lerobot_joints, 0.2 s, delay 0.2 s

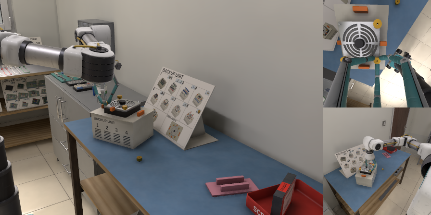R joints 79 44 -79 127 84 -97 -97, 473 -118 999, 0 0 -100, -100 3 0, 15, tips 0 -14 198, 13 6 198, -12 7 199. Torso joints 416. Base. Camera -37 -1368 1463, 51 79 -35, 84 -54 1
{"j1.pos": 78.6, "j2.pos": 44.2, "j3.pos": -78.8, "j4.pos": 126.5, "j5.pos": 84.1, "j6.pos": -97.4, "j7.pos": -97.3, "grip.pos": 9, "thumb_x.pos": 0.0, "thumb_y.pos": -14.1, "thumb_z.pos": 198.1, "index_x.pos": 12.6, "index_y.pos": 5.7, "index_z.pos": 198.4, "middle_x.pos": -11.7, "middle_y.pos": 7.4, "middle_z.pos": 198.8, "t1.pos": 415.9, "forward.pos": 0.0, "left.pos": 0.0, "turn_left.pos": 0.0}

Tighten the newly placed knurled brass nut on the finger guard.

{"j1.pos": 77.5, "j2.pos": 43.8, "j3.pos": -77.6, "j4.pos": 126.4, "j5.pos": 83.9, "j6.pos": -98.5, "j7.pos": -38.0, "grip.pos": 0, "thumb_x.pos": 0.0, "thumb_y.pos": 2.1, "thumb_z.pos": 192.1, "index_x.pos": -10.8, "index_y.pos": -3.3, "index_z.pos": 188.6, "middle_x.pos": 9.7, "middle_y.pos": -7.8, "middle_z.pos": 188.8, "t1.pos": 416.0, "forward.pos": 0.0, "left.pos": 0.0, "turn_left.pos": 0.0}
